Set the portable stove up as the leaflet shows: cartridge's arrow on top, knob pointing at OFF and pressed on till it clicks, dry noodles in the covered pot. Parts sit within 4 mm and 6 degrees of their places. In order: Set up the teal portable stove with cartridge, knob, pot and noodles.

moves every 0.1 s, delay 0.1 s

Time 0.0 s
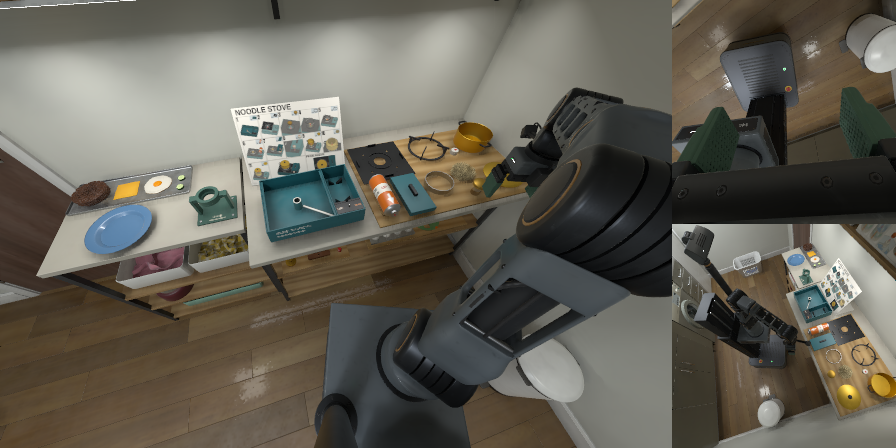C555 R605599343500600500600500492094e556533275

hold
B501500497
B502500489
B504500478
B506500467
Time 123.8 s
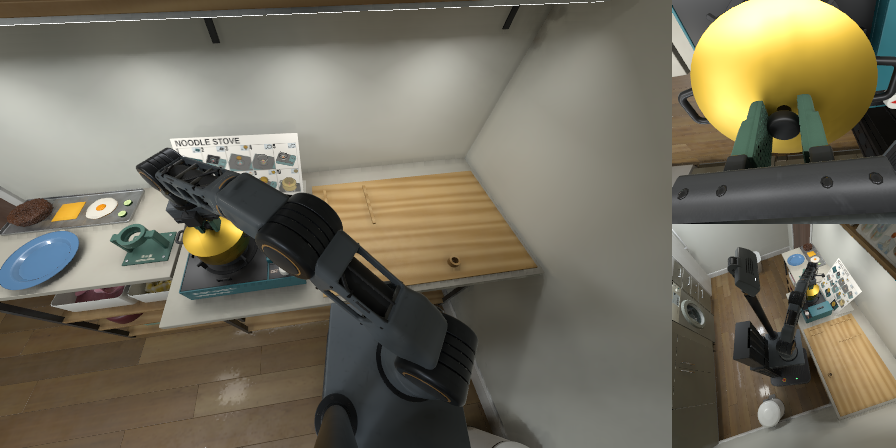C555 R413624334500600499599500514026e486565291

hold
hold
hold
hold
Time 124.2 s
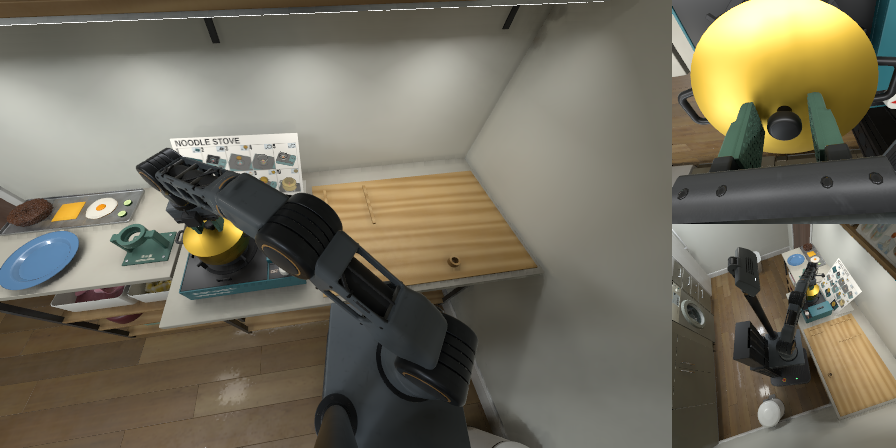C555 R413624334500600499599500514042e486565291

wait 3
R501489500
R503479500500500500540
R515475499500500500540
R529476499500500500540
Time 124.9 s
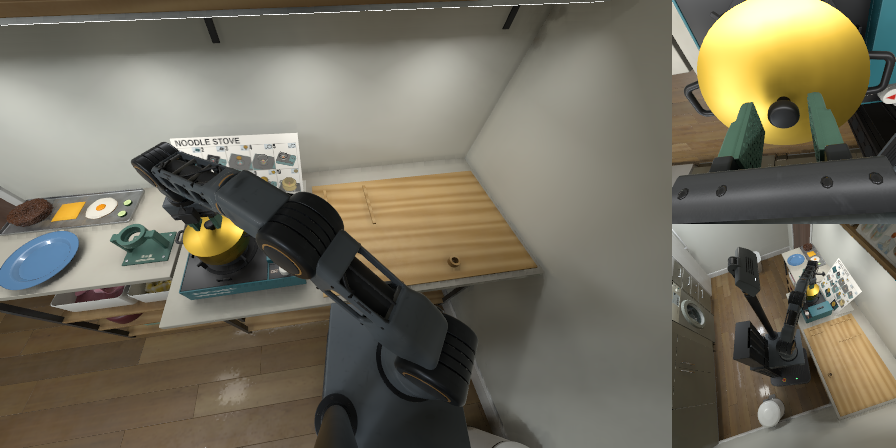C555 R414620334500600499599500514042e487564291

R544478498500500500540
R554483497500500500540
R557487497500500499540
R554490497500500499534
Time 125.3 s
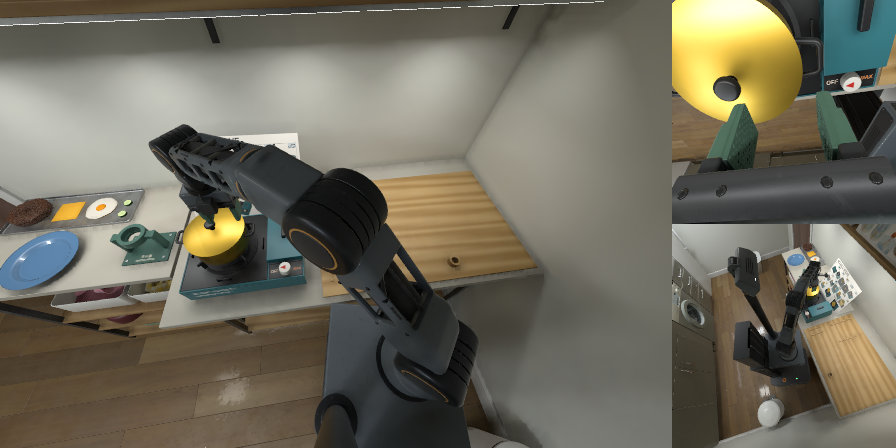C555 R432610333500600499599500514060e501548286

R541493498
R528495498
R514498499
hold
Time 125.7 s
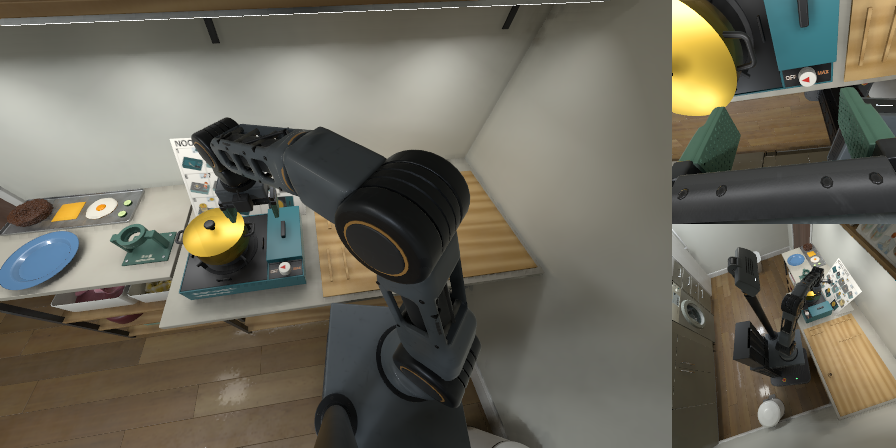C555 R450607332500600499599500514094e515538280

R500500501
hold
R501500500
hold
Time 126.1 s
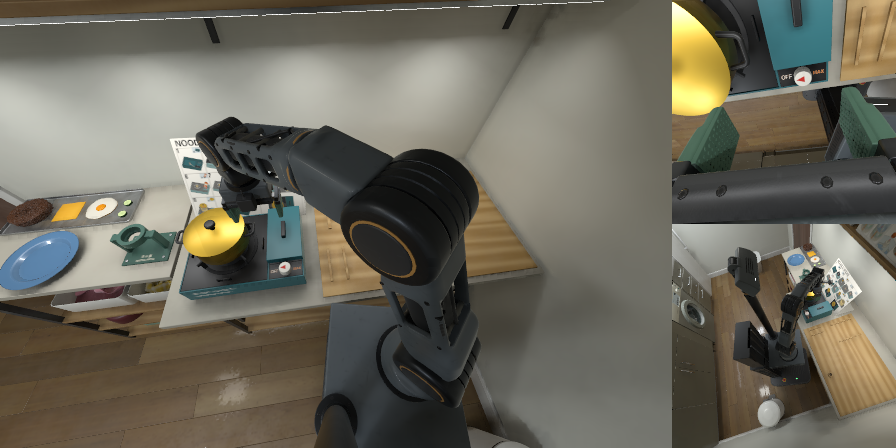C555 R451607332501600499599500514094e515538280

R498503501500498500474
R494508503500493500500
R492511503500486500500
R493510503500478500500
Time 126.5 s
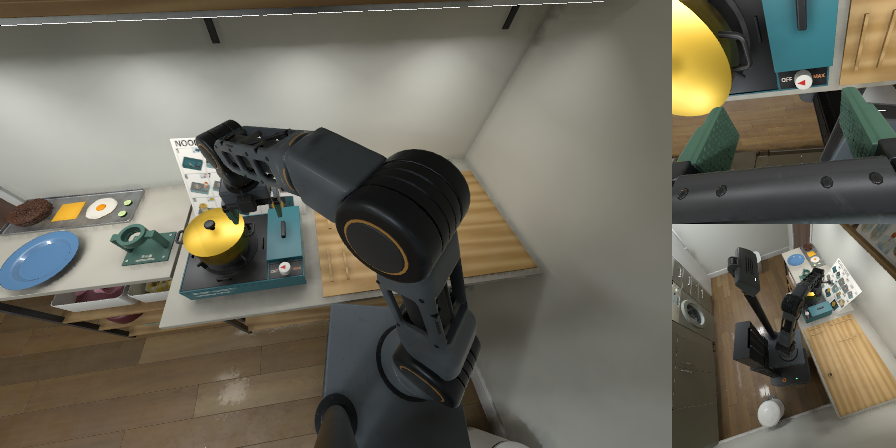C555 R450609333501600499598499522094e514539280

R494509503500472500500
R493510503500470500500
R493511503500469501500
R493510503500469501500
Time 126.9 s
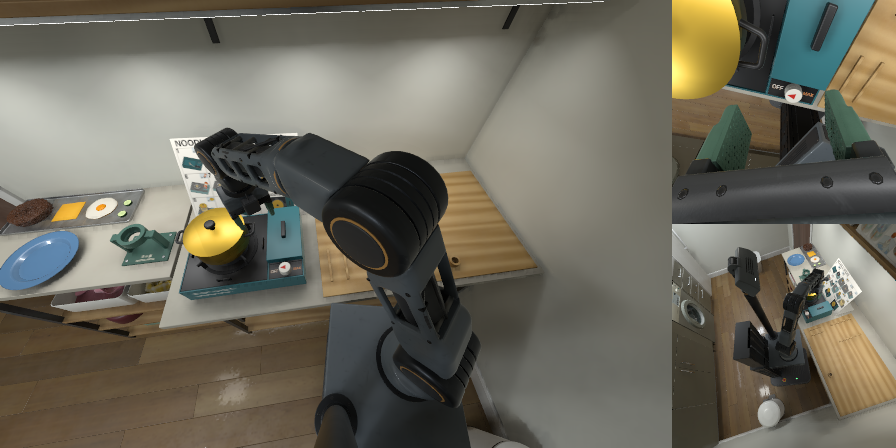C555 R447614334501600499579500561068e511541283

R493510503500469500500
R493510503501469500500
R493511503500469501500
R494510502500469500500
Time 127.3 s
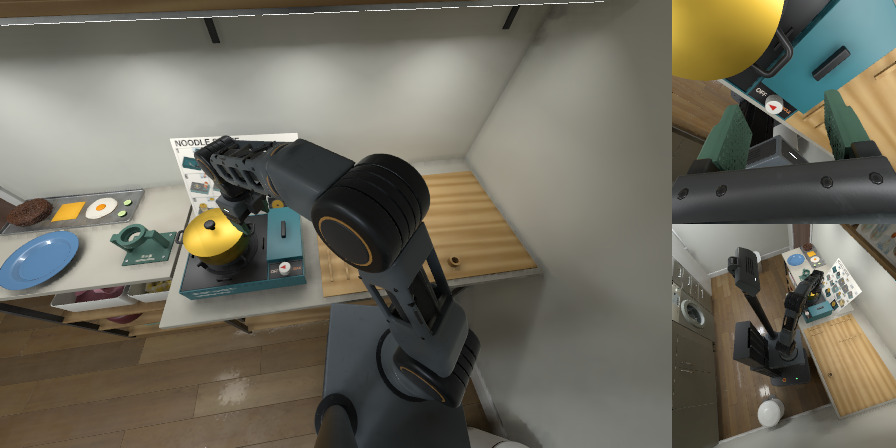C555 R444618335501600500542500591068e508543285

R494510503500470500500
R493509502500471500500
R494509503500477500500
R494510503500485500500
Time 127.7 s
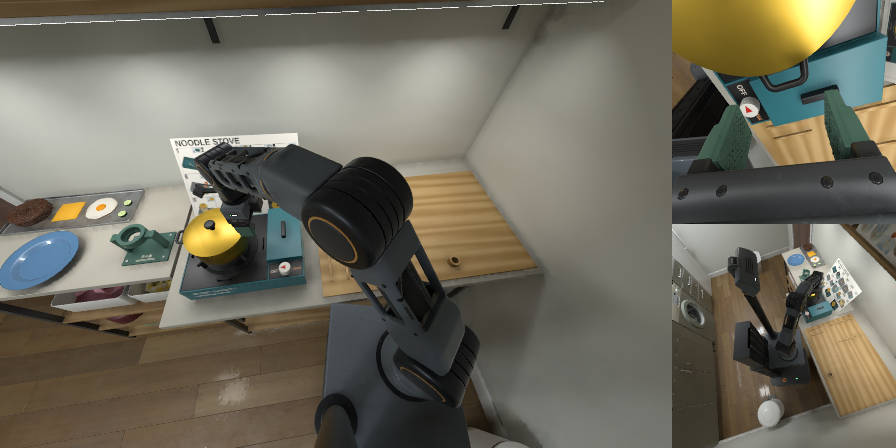C555 R441623336501600499498501600068e505546287

R495508502500491501500
hold
R500500500500500500500
hold
hold
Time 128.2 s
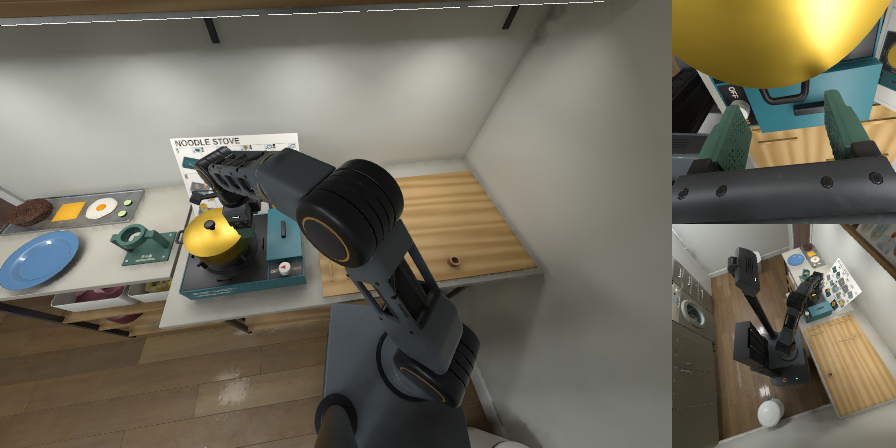C555 R439625337500600499486501599068e503548288

hold
R501510500
R501520500
R501521500
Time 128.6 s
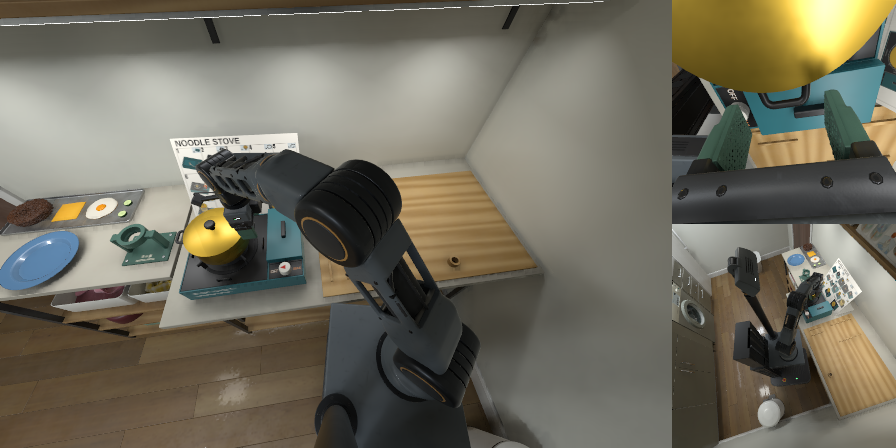C555 R439629337500600499487501599068e502548288

R501515500
R500508500
hold
hold
